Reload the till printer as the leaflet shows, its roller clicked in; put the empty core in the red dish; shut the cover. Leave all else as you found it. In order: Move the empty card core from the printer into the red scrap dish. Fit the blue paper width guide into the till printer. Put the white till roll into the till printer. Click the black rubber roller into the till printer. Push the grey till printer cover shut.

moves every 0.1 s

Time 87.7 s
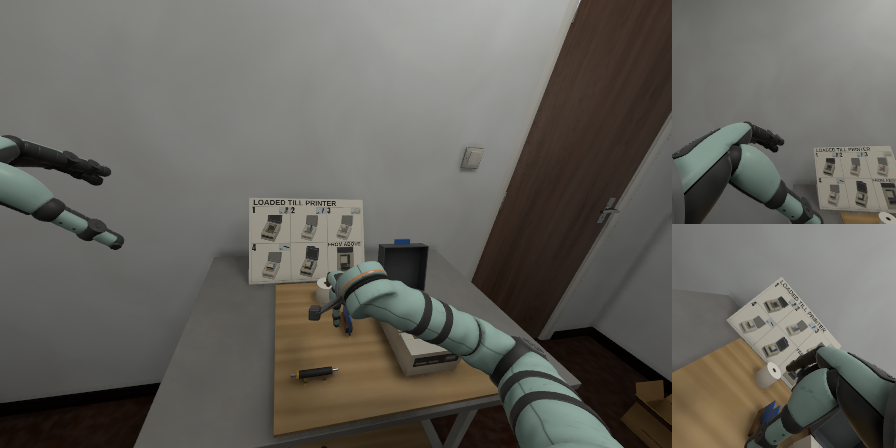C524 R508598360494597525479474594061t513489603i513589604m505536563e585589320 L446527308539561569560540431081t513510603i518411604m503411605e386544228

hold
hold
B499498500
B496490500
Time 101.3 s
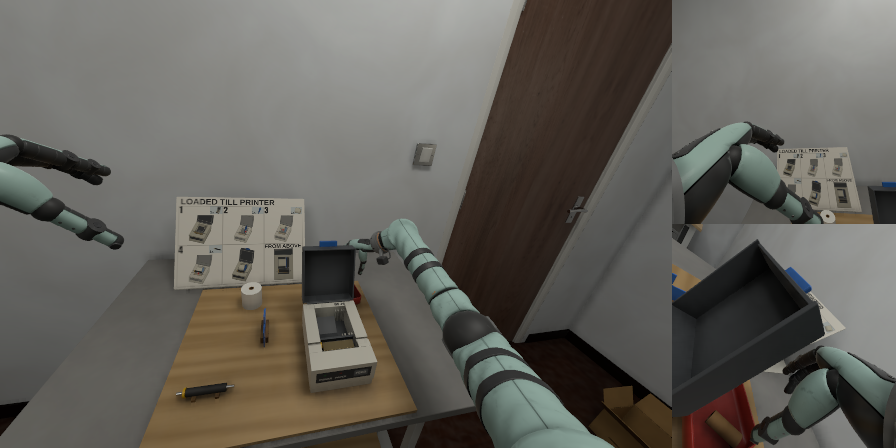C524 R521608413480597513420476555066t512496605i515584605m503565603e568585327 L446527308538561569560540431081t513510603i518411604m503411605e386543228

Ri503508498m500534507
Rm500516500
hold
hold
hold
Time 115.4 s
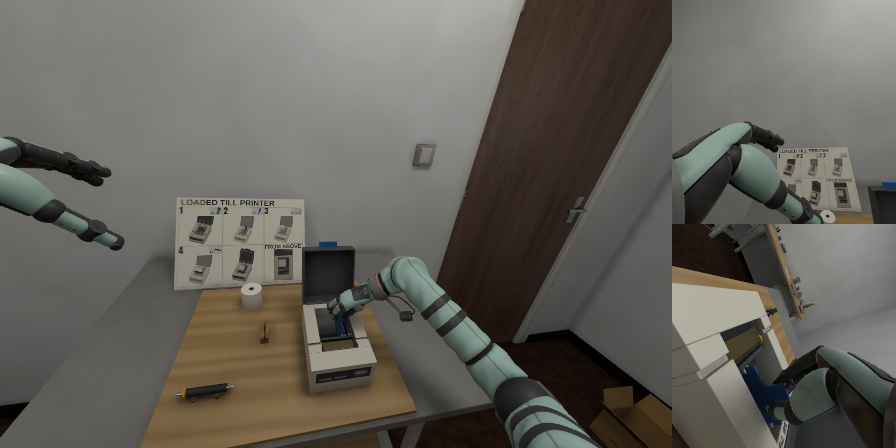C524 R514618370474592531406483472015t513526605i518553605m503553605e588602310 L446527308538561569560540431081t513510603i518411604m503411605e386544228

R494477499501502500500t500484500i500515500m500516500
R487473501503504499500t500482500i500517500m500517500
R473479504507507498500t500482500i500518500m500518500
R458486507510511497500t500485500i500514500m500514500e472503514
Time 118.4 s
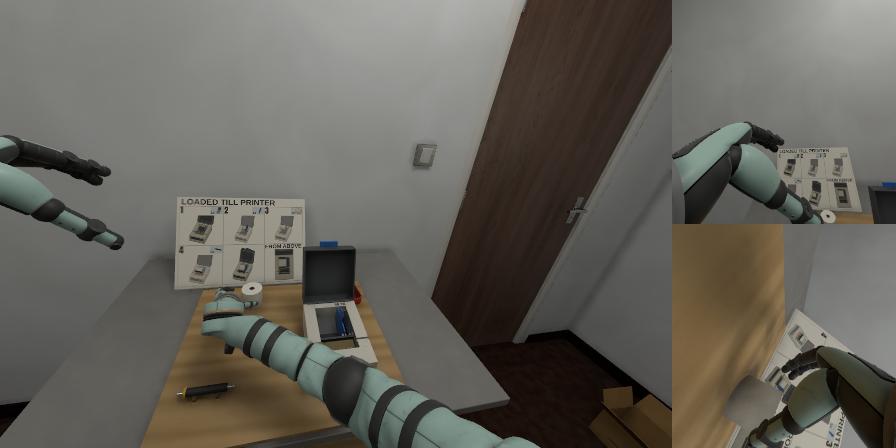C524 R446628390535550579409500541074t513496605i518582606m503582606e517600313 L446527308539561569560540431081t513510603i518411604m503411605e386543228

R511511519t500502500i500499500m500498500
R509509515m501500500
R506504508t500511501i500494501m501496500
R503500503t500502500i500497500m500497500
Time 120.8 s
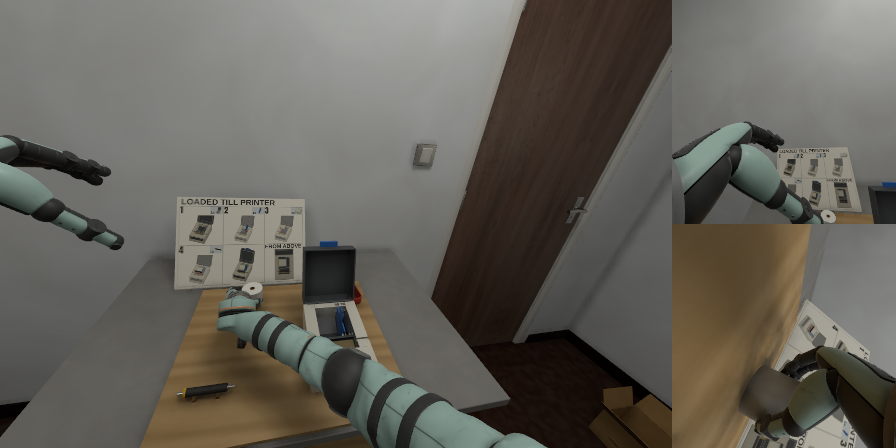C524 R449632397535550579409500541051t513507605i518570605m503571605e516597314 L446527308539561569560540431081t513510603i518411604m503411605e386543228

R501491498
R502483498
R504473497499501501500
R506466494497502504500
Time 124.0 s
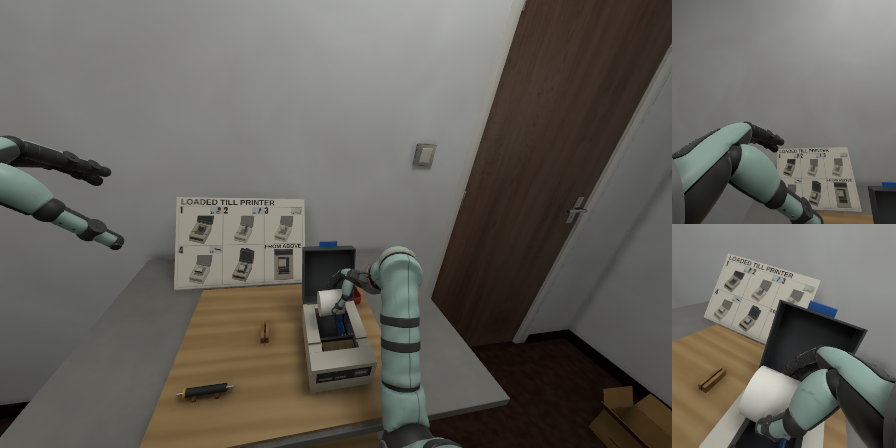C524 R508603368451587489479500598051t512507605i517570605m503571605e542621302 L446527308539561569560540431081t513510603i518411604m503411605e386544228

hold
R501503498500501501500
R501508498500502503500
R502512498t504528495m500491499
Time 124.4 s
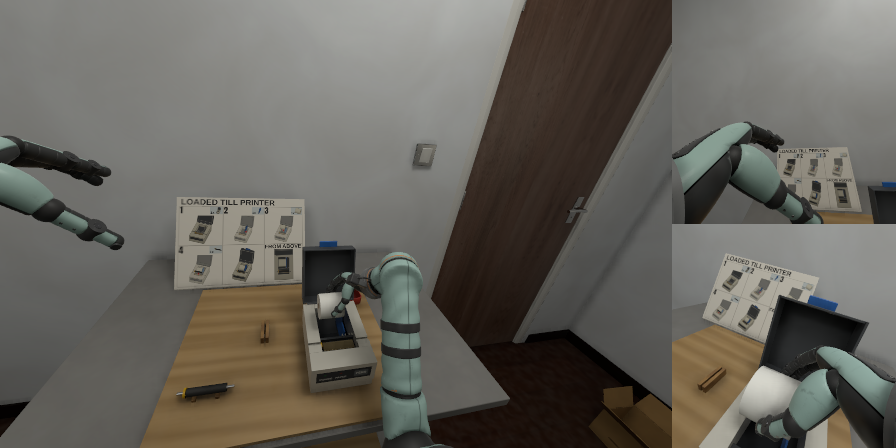C524 R508606367449585490481500598051t512507605i517570605m503571605e542623300 L446527308539561569560540431081t513510603i518411604m503411605e386544228

R502515499500501501500e508508491
R501517499e515508492
R501517499
R501518499
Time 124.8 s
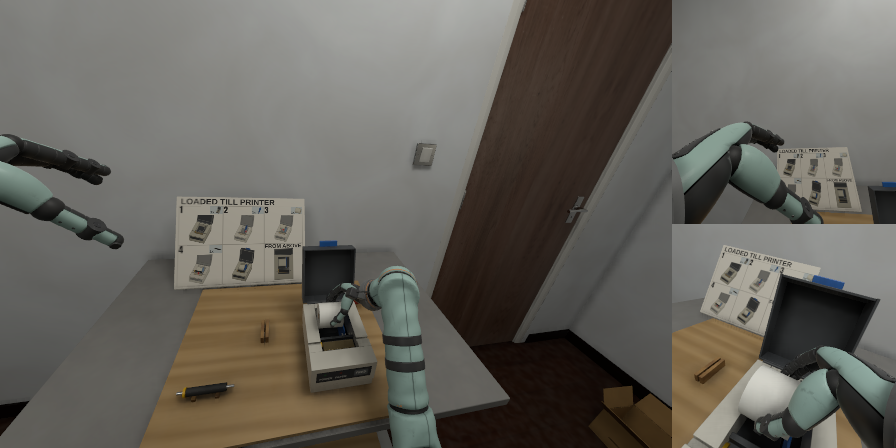C524 R508613367448585490481500598051t513507605i517570605m503571605e547626296 L446527308539561569560540431081t513510603i518411604m503411605e386543228

R501518499
R500513499
R500506499e507501498
Re508500500
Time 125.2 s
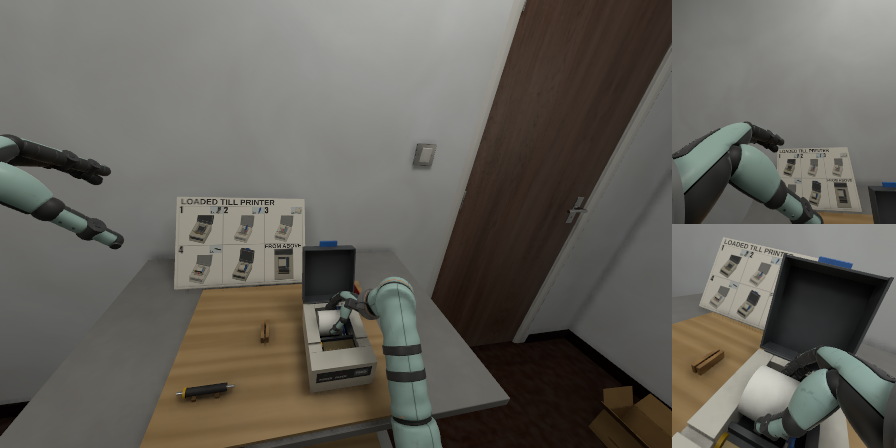C524 R509620368448585490481500598051t513507605i517570605m503571605e549628293 L446527308539561569560540431081t513510603i518411604m503411605e386543228

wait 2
R500498499
Rt501521497i500485498m500493499
Rt500507500i500495500m500498500
Rt500499500i500501500m500501500
Rt500499500i500502500
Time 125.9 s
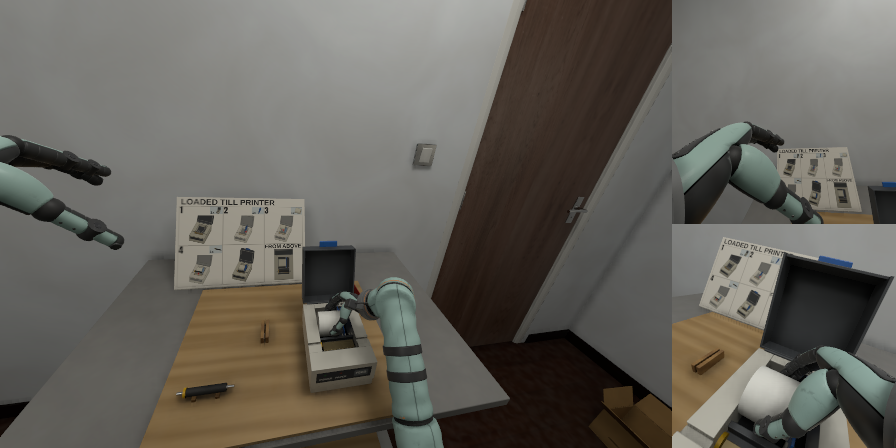C524 R508620368448585490481500598055t513504605i517571605m503572605e549629293 L446527308539561569560540431081t513510603i518411604m503411605e386544228

Rt500499500i500502500m500502500
Rt500498500i500503500m500503500
Rm500503500
Rm500503500
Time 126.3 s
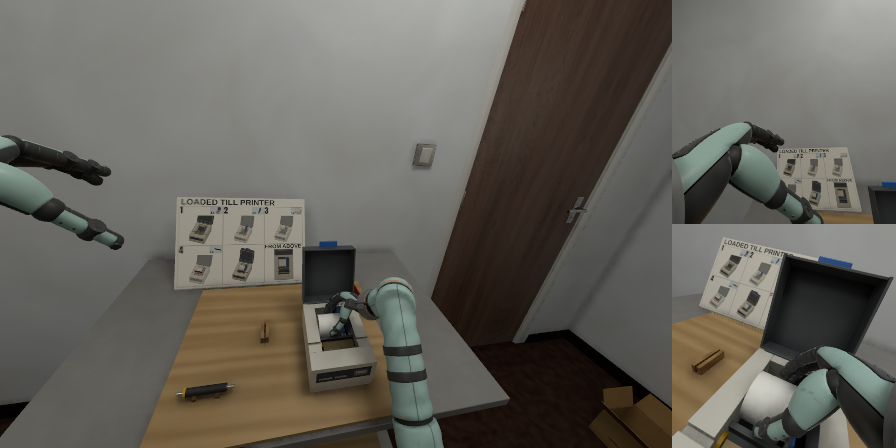C524 R508620368448585490481500598058t513503605i517574605m503573605e549629293 L446527308539561569560540431081t513510603i518411604m503411605e386544228

Rm500503500
Rm500503500
Rm500504500
hold
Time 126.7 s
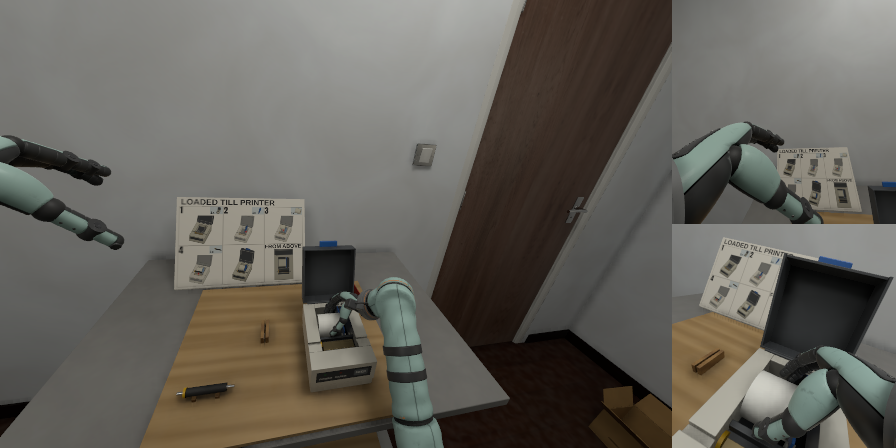C524 R508620368448585490481500598059t513503605i517574605m503574605e549629293 L446527308539561569560540431081t513510603i518411604m503411605e386544228

hold
hold
hold
R500492499
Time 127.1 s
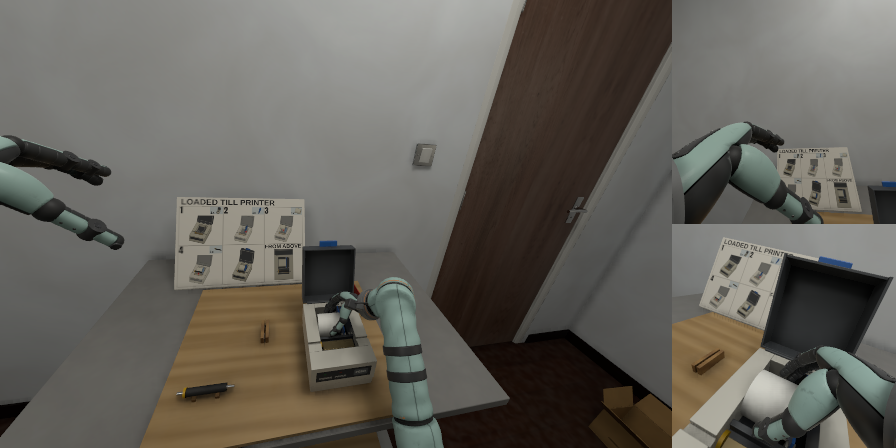C524 R508620368448585490481500598060t513503605i517574605m503576605e549629293 L446527308539561569560540431081t513510603i518411604m503411605e386544228

R499484498
R495476495501500499500m500499500
R489473491502500497500t500503500i500498500m501498500
R475481482504500494500t500508500i500492500m501492500
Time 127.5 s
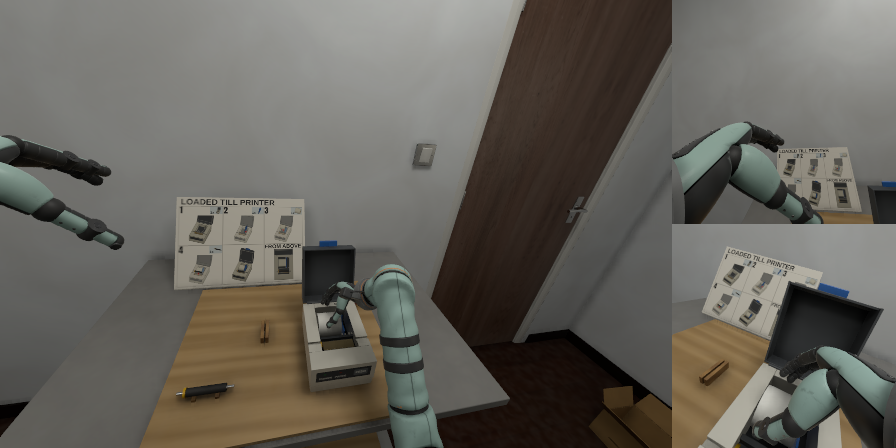C524 R505611365451587493482498598058t513504605i517573605m503576605e548626296 L446527308538561569560540431081t513510603i518411604m503411605e386544228

R461492473506501492500t500512500i500489500m500488500e491502496
R452500467508501490500t500511500i500489500m500488500e495503494
R449506464509501488500t500509500i500495500m500495500e494502495
R447508463509501488500t500503500i500497500m500495500e488499498
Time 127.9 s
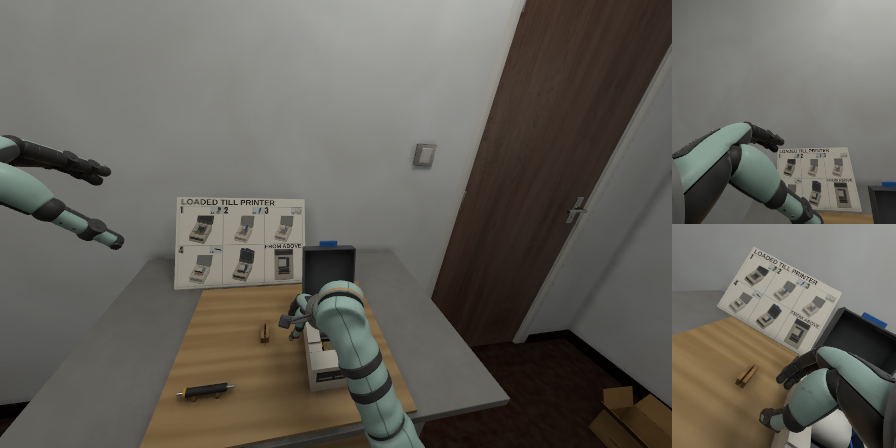C524 R484612351467594505483489598034t513516605i517562605m504564606e544627294 L446527308538561569560540431081t513510603i518411604m503411605e386544228

R446508463509501489500t500503500e483495504
R446508463509501489500t500505499i500495499m500496499e479491509
R447508463509500489500t500501500i500499500m500499500e474486513
R449508465508500489500e468483511
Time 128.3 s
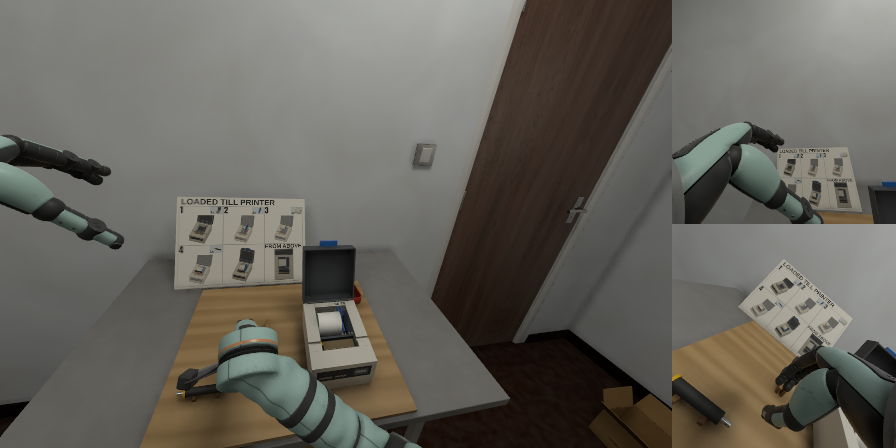C524 R461616336484597519482478596028t513519604i517559605m503561605e535623297 L446527308538561569560540431081t513510603i518411604m503411605e386543228

R454508468507501490500i500502500e463485501
R465505475506500492500e468490494
R478502483504500495500e479494494
R490500491
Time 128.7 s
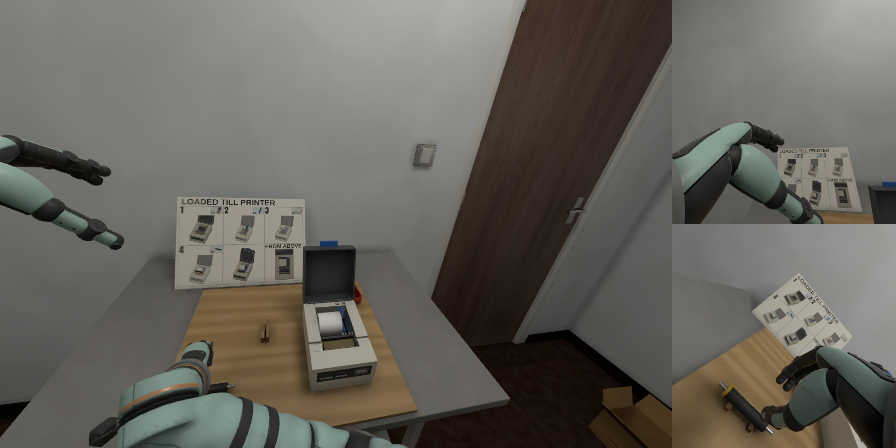C524 R448619327495596527480472594030t513518605i517561605m503561606e521619296 L446527308539561569560540431081t513510603i518411604m503411605e386543228

hold
hold
hold
hold
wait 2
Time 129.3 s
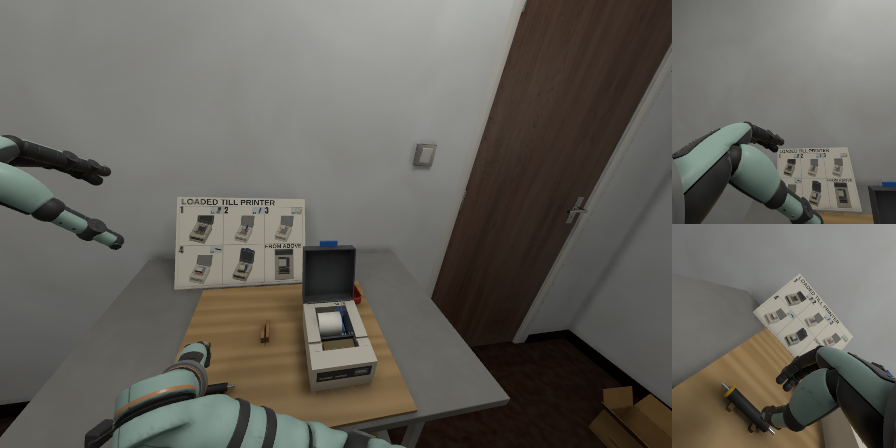C524 R447619327494596527480472594030t513518605i517561605m503561606e521619295 L446527308539561569560540431081t513510603i518411604m503411605e386544228

R502499500
hold
R501499500
R501499500
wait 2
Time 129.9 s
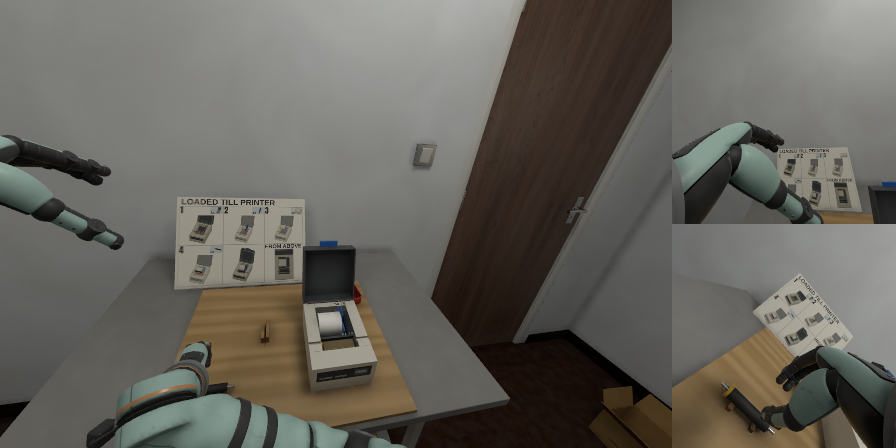C524 R448619327494596527480472594030t513518605i517561605m503561606e521619295 L446527308539561569560540431081t513510603i518411604m503411605e386544228

R501505501t500502499m500499499
R500513503t500507499i500497500m500497499
R500521505t500502500i501500500m500499500
R500526507t500506499i500497500m500498500
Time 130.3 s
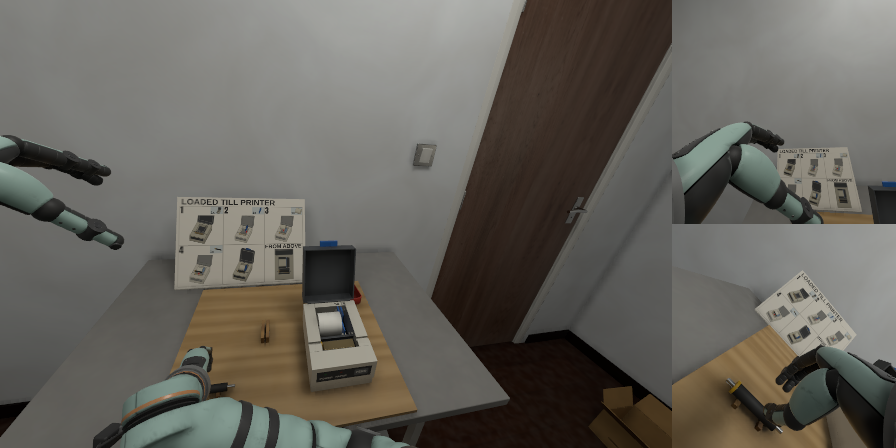C524 R447625328494596527480472594025t513522604i518559605m504559605e523619297 L446527308539561569560540431081t513510603i518411604m503411605e386544228

R500524506500500500500t500498500i500499500m500499500
R501518504e506497508
R501511502t500497501
R501505502
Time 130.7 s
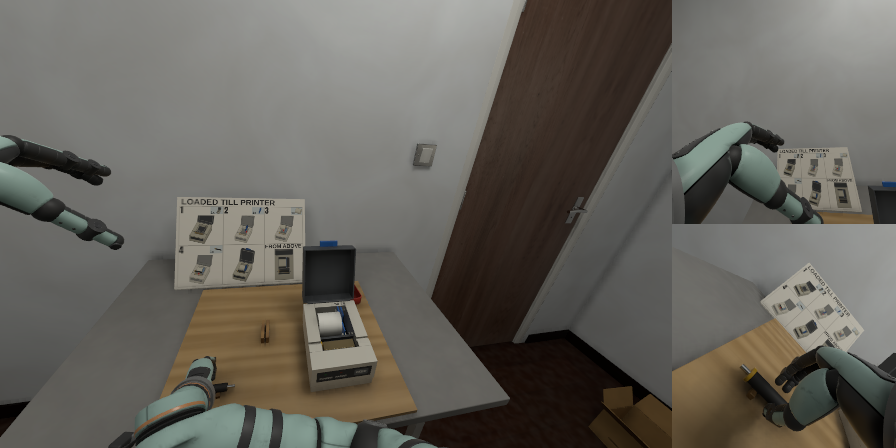C524 R447634331495596527480472594025t513521604i518558605m504558605e526619299 L446527308539561569560540431081t513510603i518411604m503411605e386544228

R500502501
hold
R501498499
Rt500504500i500498500m500498500
Rt500506500i500496500m500496500
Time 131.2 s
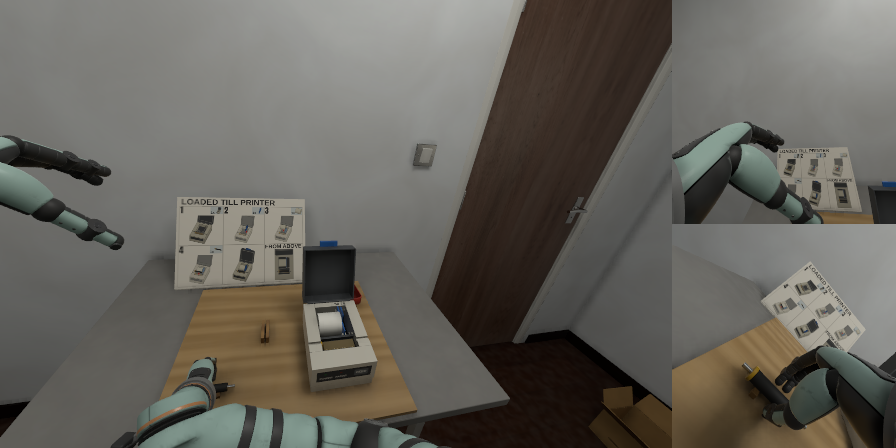C524 R447635331495596527480472594025t513520605i518558605m504558605e527619299 L446527308539561569560540431081t513510603i518411604m503411605e386544228

Rt500506500i500496500m500496500
Rt500505500i500496500m500496500
Rt500505500i500496500m500496500
Rt500500499i500496500m500496500
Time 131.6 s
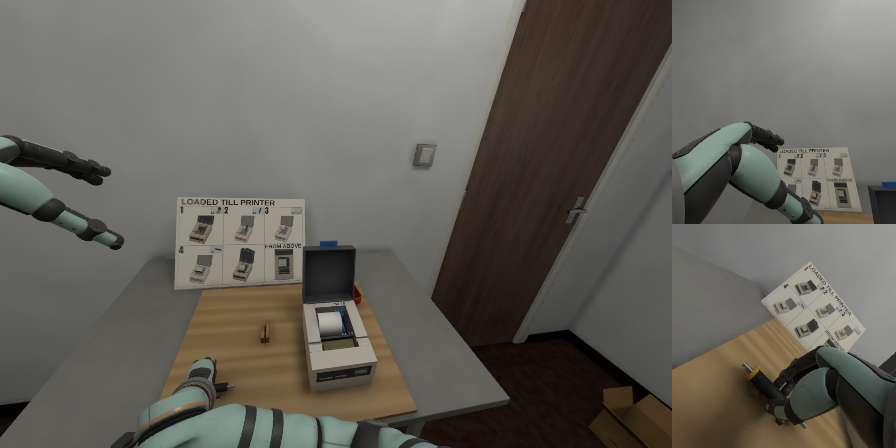C524 R447635331495596527480472594014t513527605i518553605m504553605e527619299 L446527308539561569560540431081t513510603i518411604m503411605e386544228

Rm500495500
Rt500507498i500498499m500499499
Rt501513497i500495498m500498499
Rt502518495i500492497m500497498
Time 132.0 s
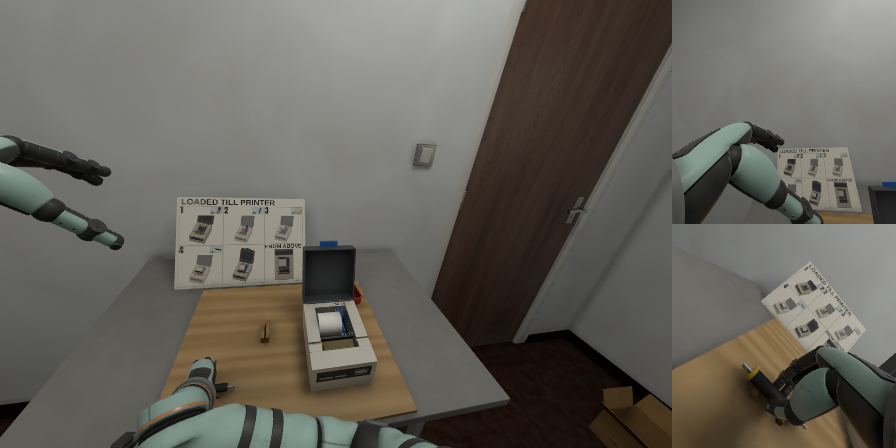C524 R447635331495596527480472594012t513528604i518552605m503552605e527619299 L446527308539561569560540431081t513510603i518411604m503411605e386544228

Rt501516495m500496498
Ri499491497m500495498
Rt501514495
hold
hold
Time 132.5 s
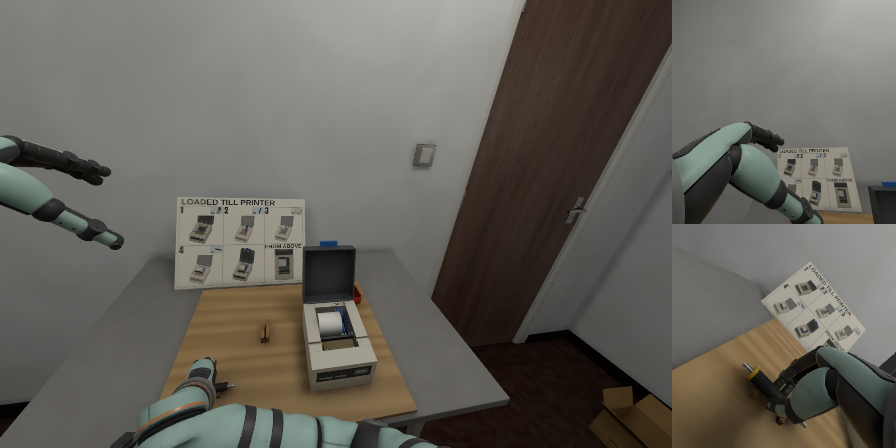C524 R447635331495596527480472594010t513529604i517552605m503552605e527619300 L446527308539561569560540431081t513510603i518411604m503411605e386544228

R501493500
R503485500
R510477502499500500500
R520471506498500500500
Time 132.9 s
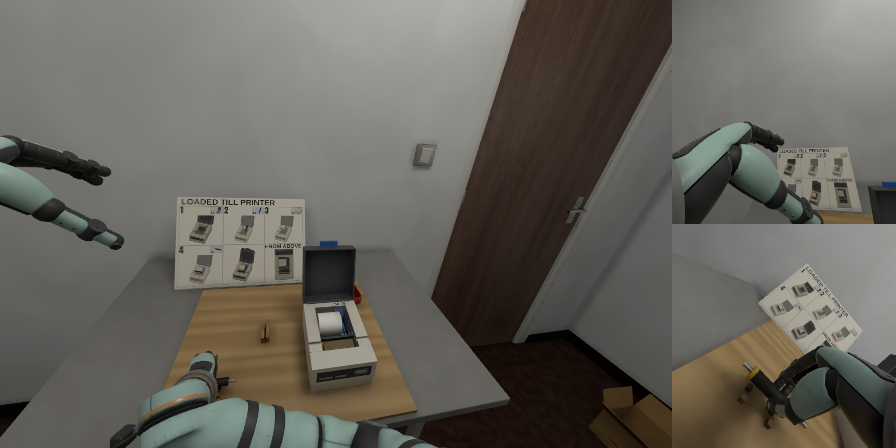C524 R449629331494596526480473594010t513529604i517552605m503552605e527619299 L446527308539561569560540431081t513510603i518411604m503411605e386544228

R534472511497500499500e516503505
R545475514497500499500e524505505
R552477517496500499500e526507503
R555479518495500498500e525506501
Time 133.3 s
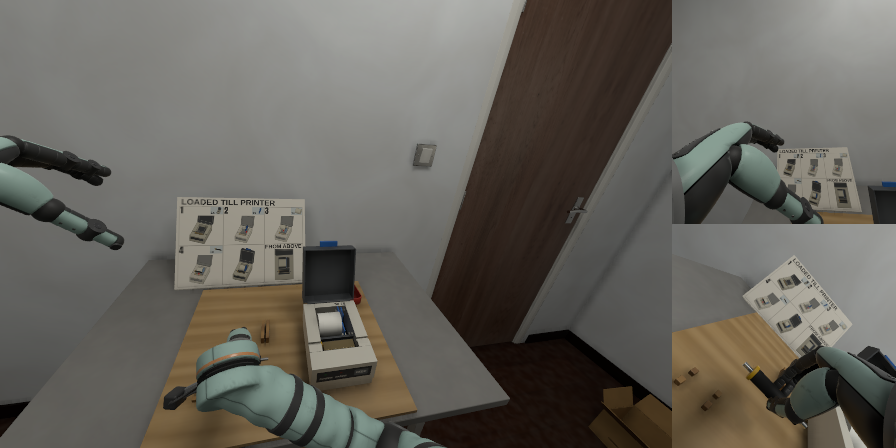C524 R466619337495598521479478595010t513529604i517552605m503552605e536622300 L446527308539561569560540431081t513510603i518411604m503411605e386544228

R555483518495500498500e526505500
R555486518496501498500e527504501
R556492518496501498500e530504501
R556496518495500498500e534502501
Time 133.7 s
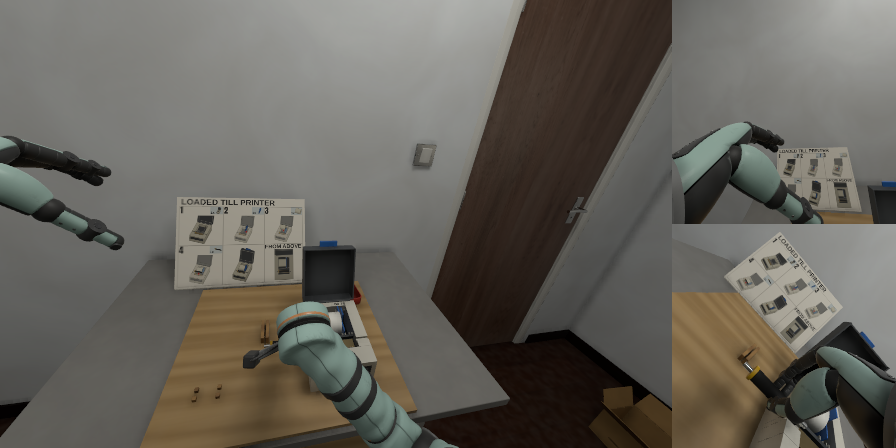C524 R490613345497599514479486597010t513529604i517552605m503552605e548624300 L446527308539561569560540431081t513510603i518411604m503411605e386544228

R555498518495500499500
R551498516496500499500
R538498511
R524498507498501499500
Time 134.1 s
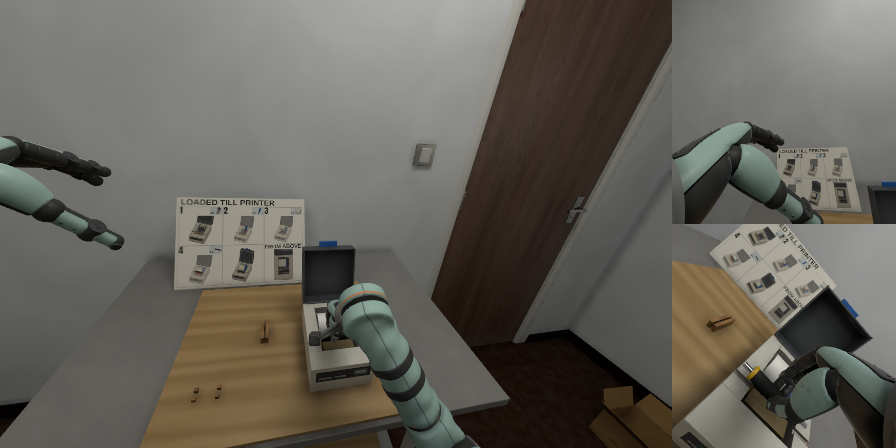C524 R509613351498600508478492597010t513529604i517552605m503552605e562624299 L446527308539561569560540431081t513510603i518411604m503411605e386544228

R511498503
R503499500500500499500
hold
R500498499
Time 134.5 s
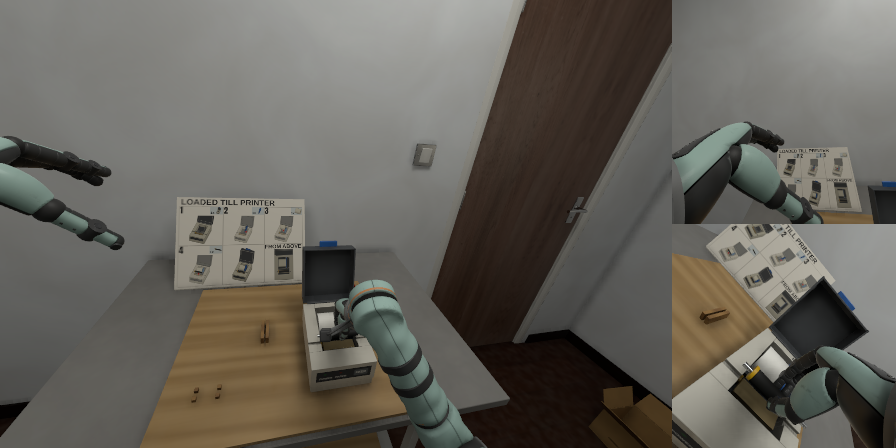C524 R514613353499600507479493597010t513529604i517552605m503552605e564624299 L446527308539561569560540431081t513510603i518411604m503411605e386544228

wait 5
R499498498
hold
hold
hold
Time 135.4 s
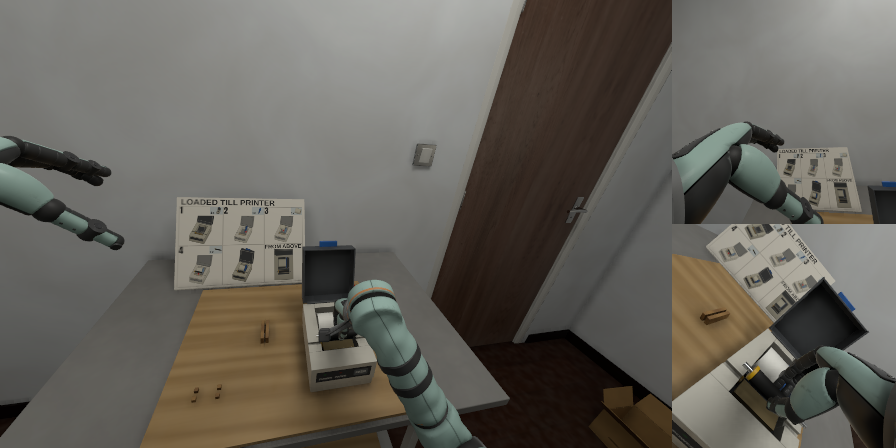C524 R514613353499600507479493597010t513529604i517552605m503552605e563624299 L446527308539561569560540431081t513510603i518411604m503411605e386544228

R501502500497499500500
R501507500494499501500
R500510500495499501500t501513496m501494497
R500511500497499500500
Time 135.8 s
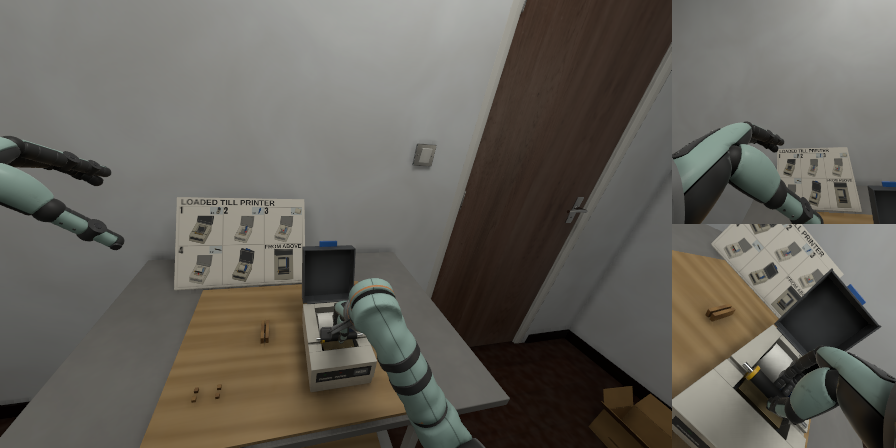C524 R514617353498600501477499597010t513529604i517552605m503552605e563624299 L446527308539561569560540431081t513510603i518411604m503411605e386544228

R501508500
R500505499
hold
hold
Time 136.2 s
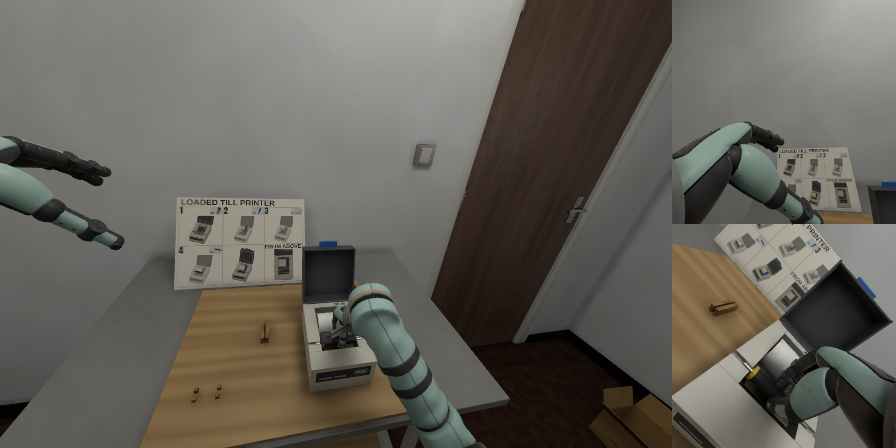C524 R514620353498600500477500597010t513529605i517552605m504552604e565624298 L446527308538561569560540431081t513510603i518411604m503411605e386544228

hold
R500502499t502518493i500488495m500494497
R501505499t504531484i499480491m500489495
R501508499t506540475i499474486m500486493
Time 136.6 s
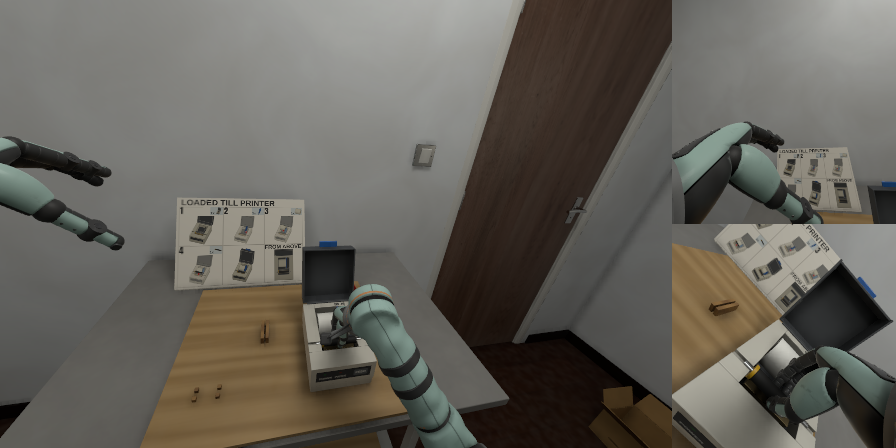C523 R514620354498600500477499597009t514529604i521551605m504551604e565625298 L446527308539561569560540431081t513510603i518411604m503411605e386544228

R500510499t506540474
R500511499499500500500t506540473m500487494
R500511500i498473486
R501511500
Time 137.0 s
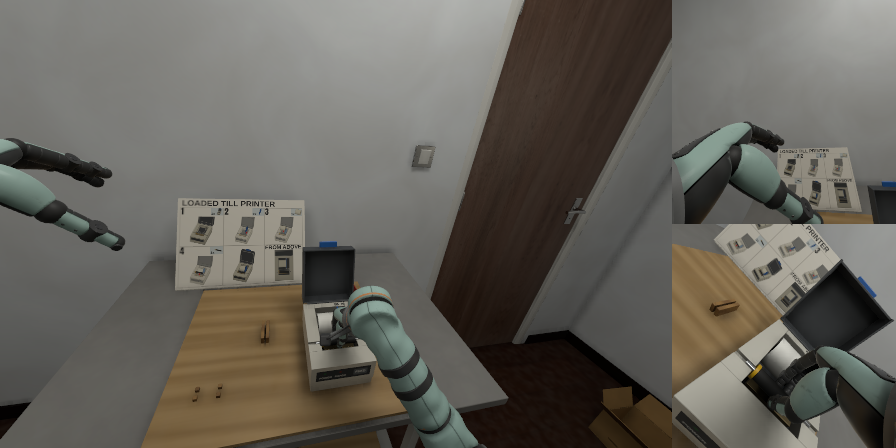C523 R513621355497600501477499597009t513530604i518552605m503552604e566625299 L445527309539561569560540431081t513510603i518411604m503411605e386544229

hold
hold
hold
R501507500
R501503500
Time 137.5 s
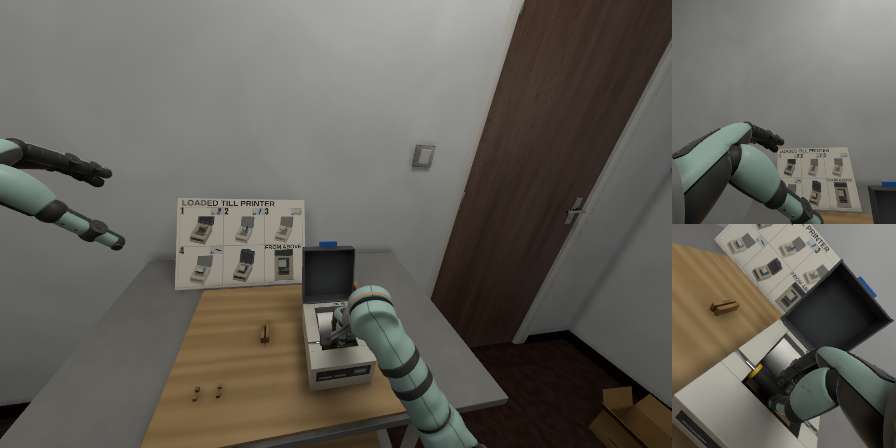C523 R513620354498600500477499597009t513531603i518552605m503552604e566625299 L445527309539561569560540431081t513510603i518411604m503411605e386544229

R501500500
R501497500
R501496500
R501495499
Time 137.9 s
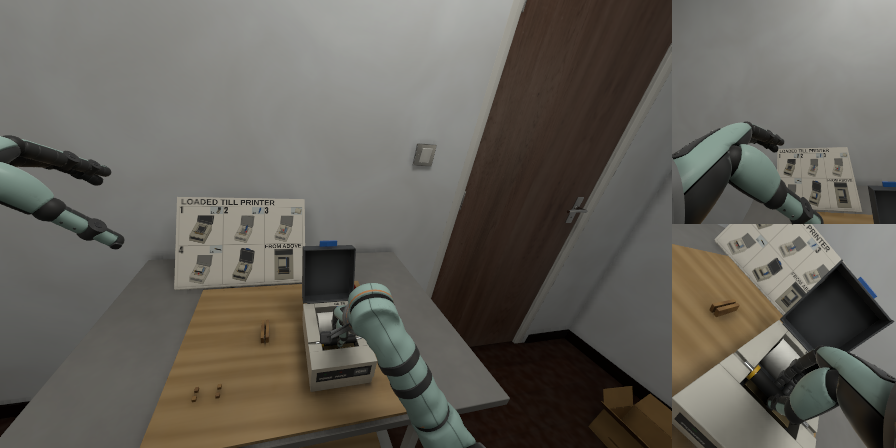C524 R514620353498600499477500597009t513530604i518551605m503552604e565625298 L446527308539561569560540431081t513510603i518411604m503411605e386544228

hold
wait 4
Rt502522490i499485494m501493497
Rt500499500i500499500m500499500
Ri500501500m500501500
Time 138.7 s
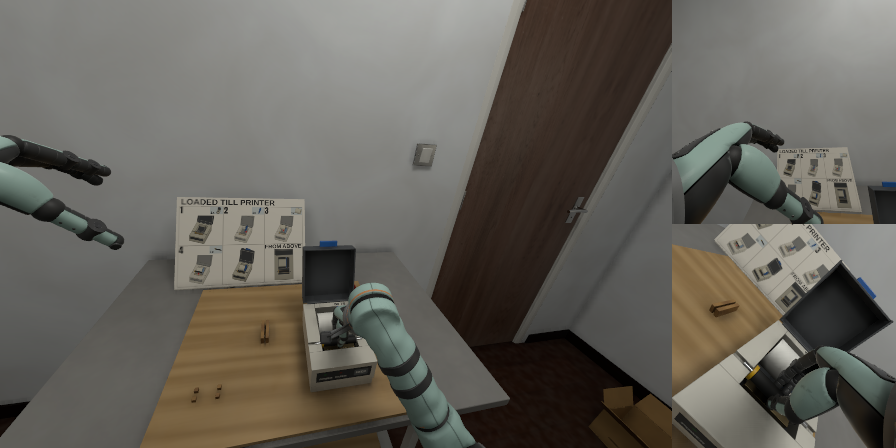C524 R514619353498600499477500597010t513529604i518552605m504553605e565625298 L446527308539561569560540431081t513510603i518411604m503411605e386543228

Rt500499500i500501500m500501500
Rt500499500i500502500m500502500
Rt500498500i500502500m500502500
hold
Rt500496500
Rt500497500i500499500m500499500
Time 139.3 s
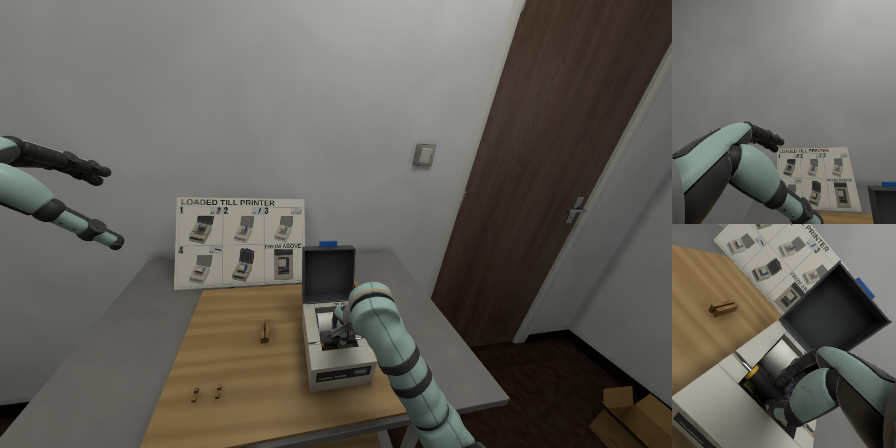C524 R514619353498600499477500597017t513525604i518555605m503555605e564624298 L446527308539561569560540431081t513510603i518411604m503411605e386544228

hold
hold
R500490500t500492501i500506500m500506500
R500479502t500490501
R499466507502500500500t500494500e488486522
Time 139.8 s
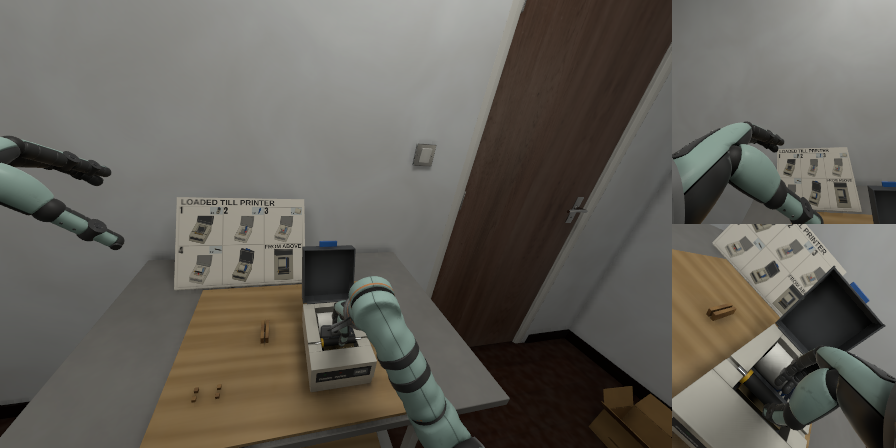C524 R514615354498600499477500597027t513519605i518559605m503559605e562623300 L446527308538561569560540431081t513510603i518411604m503411605e386544228

R497455513505500501500t500499500i500501500m500501500e500472534
R495450521508501501500t500496500i500506500m500506500e516457542
R495449526510501501500t500490500i500511500m500511500e516453539
R495450529510501502500t500485500i500516500m500516500e500462530
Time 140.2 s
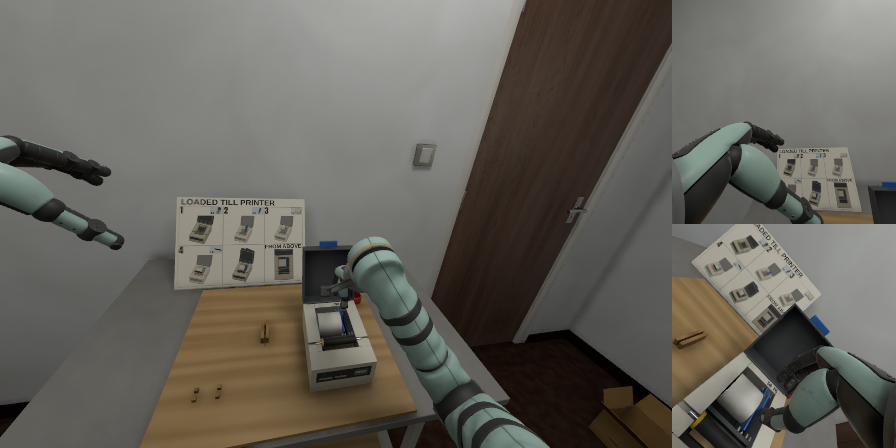C524 R512595363497599510478489597039t513514605i518565606m503565605e565607316 L446527308539561569560540431081t513510603i518411604m503411605e386544228

R494452531510501502500t500487500i500513500m500513500
R492461535507501501500
R490473541
R489487547499500499500
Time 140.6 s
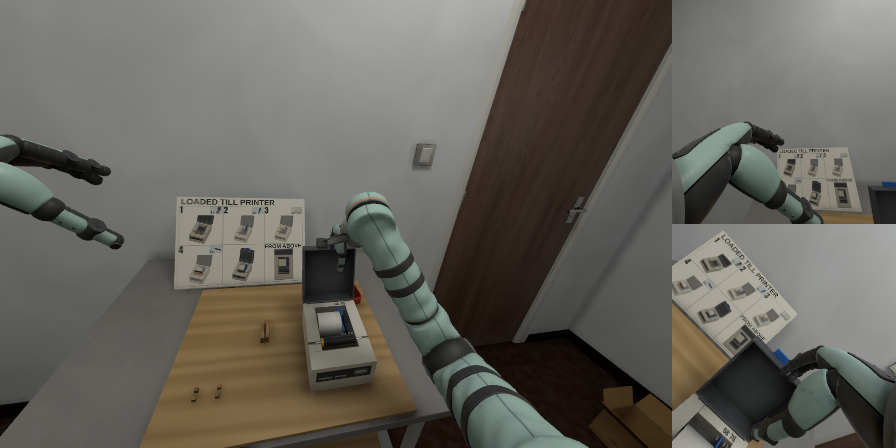C524 R508579380496598518480481596064t513501605i518578606m503578605e559594325 L446527308538561569560540431081t513510603i518411604m503411605e386543228

R489501547497500499500
R492514537497500499500
R495523522499500500500
R500523500
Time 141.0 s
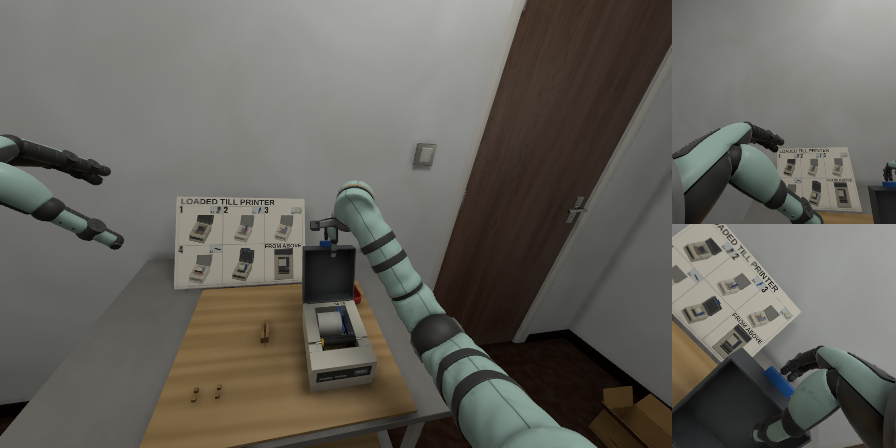C524 R505584396497599513480486597065t513501605i518578606m503578605e555588328 L446527308538561569560540431081t513510603i518411604m503411605e386543227

R504517481503500501500
R507505467506498501500
R510496458507496502500
R512495454508492503500i500499500
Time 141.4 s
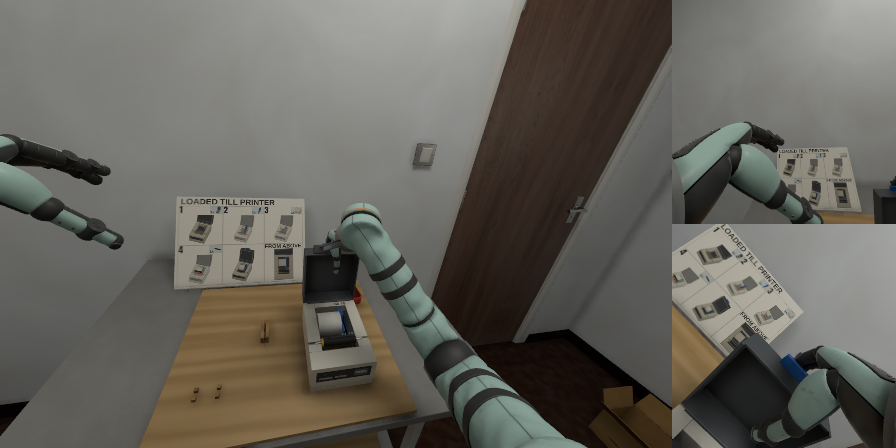C524 R507587384495598521477478595066t513501605i518579605m503578605e562598323 L446527308539561569560540431081t513510603i518411604m503411605e386543228

R514499453507489504500
R516505453505486505500
R516511455503483505500i500499500
R515517458500482505500
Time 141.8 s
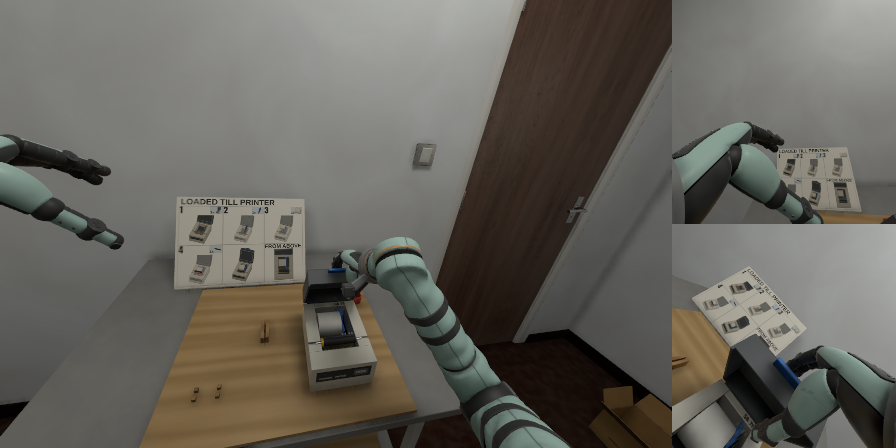C524 R513589364482594528461467586065t513501605i518578605m503578605e578608311 L446527308539561569560540431081t513510603i518411604m503411605e386543228

R514522461497482505500e525525461
R513526466496483504500e519525459
R511529472496485503500e515521461
R509527479496488503500e510517466
